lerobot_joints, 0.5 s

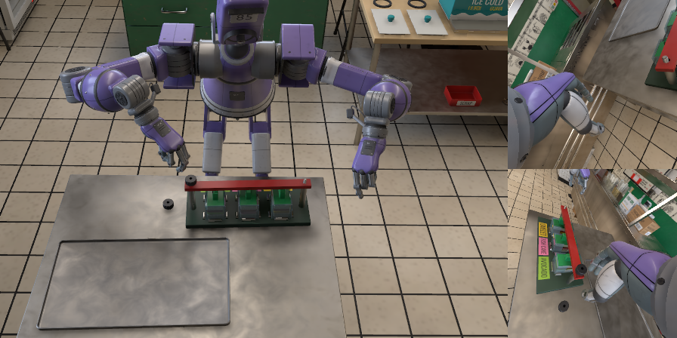R joints 125 62 -67 113 101 -75 -2, 487 -169 1014, 0 0 -100, 58 81 0, 41, tips 15 19 124, 23 75 125, 6 75 125, -10 40 66. L joints 101 70 -43 105 76 -80 -4, 550 349 993, 13 21 -97, -88 48 -1, 35, tips 15 -12 125, 15 -81 125, 6 -43 74, -10 -40 66. Torso joints 316. Base. Camera 1535 15 2019, -71 2 -70, 1 100 3
{"right_j1.pos": 125.1, "right_j2.pos": 62.1, "right_j3.pos": -67.1, "right_j4.pos": 112.6, "right_j5.pos": 101.4, "right_j6.pos": -74.9, "right_j7.pos": -1.7, "right_grip.pos": 43, "right_thumb_x.pos": 15.4, "right_thumb_y.pos": 18.7, "right_thumb_z.pos": 124.2, "right_index_x.pos": 23.5, "right_index_y.pos": 75.1, "right_index_z.pos": 125.2, "right_middle_x.pos": 6.3, "right_middle_y.pos": 74.6, "right_middle_z.pos": 125.3, "right_ring_x.pos": -10.0, "right_ring_y.pos": 40.2, "right_ring_z.pos": 66.1, "left_j1.pos": 101.3, "left_j2.pos": 70.3, "left_j3.pos": -42.7, "left_j4.pos": 105.1, "left_j5.pos": 75.8, "left_j6.pos": -79.6, "left_j7.pos": -3.8, "left_grip.pos": 36, "left_thumb_x.pos": 15.3, "left_thumb_y.pos": -12.5, "left_thumb_z.pos": 124.6, "left_index_x.pos": 15.2, "left_index_y.pos": -80.5, "left_index_z.pos": 125.4, "left_middle_x.pos": 6.3, "left_middle_y.pos": -43.5, "left_middle_z.pos": 74.0, "left_ring_x.pos": -9.9, "left_ring_y.pos": -40.1, "left_ring_z.pos": 66.1, "t1.pos": 316.3, "forward.pos": 0.0, "left.pos": 0.0, "turn_left.pos": 0.0}

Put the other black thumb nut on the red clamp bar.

{"right_j1.pos": 112.3, "right_j2.pos": 66.9, "right_j3.pos": -70.8, "right_j4.pos": 109.1, "right_j5.pos": 108.8, "right_j6.pos": -68.3, "right_j7.pos": -34.4, "right_grip.pos": 43, "right_thumb_x.pos": 15.4, "right_thumb_y.pos": 18.4, "right_thumb_z.pos": 124.2, "right_index_x.pos": 23.3, "right_index_y.pos": 75.7, "right_index_z.pos": 125.1, "right_middle_x.pos": 6.3, "right_middle_y.pos": 73.9, "right_middle_z.pos": 125.3, "right_ring_x.pos": -10.0, "right_ring_y.pos": 39.8, "right_ring_z.pos": 66.1, "left_j1.pos": 101.4, "left_j2.pos": 70.3, "left_j3.pos": -42.7, "left_j4.pos": 105.1, "left_j5.pos": 75.8, "left_j6.pos": -79.6, "left_j7.pos": -3.8, "left_grip.pos": 36, "left_thumb_x.pos": 15.4, "left_thumb_y.pos": -12.6, "left_thumb_z.pos": 124.6, "left_index_x.pos": 15.3, "left_index_y.pos": -80.5, "left_index_z.pos": 125.4, "left_middle_x.pos": 6.3, "left_middle_y.pos": -43.5, "left_middle_z.pos": 74.1, "left_ring_x.pos": -9.9, "left_ring_y.pos": -40.1, "left_ring_z.pos": 66.2, "t1.pos": 316.0, "forward.pos": 0.1, "left.pos": 0.0, "turn_left.pos": 0.0}
